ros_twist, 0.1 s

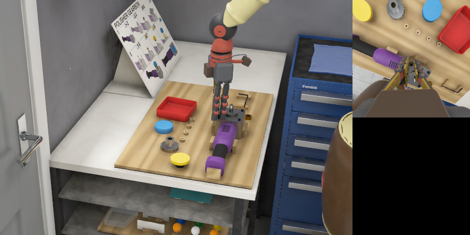R 543 -54 95, 0 0 -100, 44 -90 0, 14. Base. Camera 385 1549 943, 15 -87 -48, -98 -19 2

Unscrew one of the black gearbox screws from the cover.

twist: {linear: {x: -0.007, y: -0.010, z: 0.001}, angular: {x: 0.00, y: -0.01, z: -2.08}}
gripper: {position: 0.014}
cmd_vel: {linear: {x: 0.000, y: 0.000}, angular: {z: 0.00}}
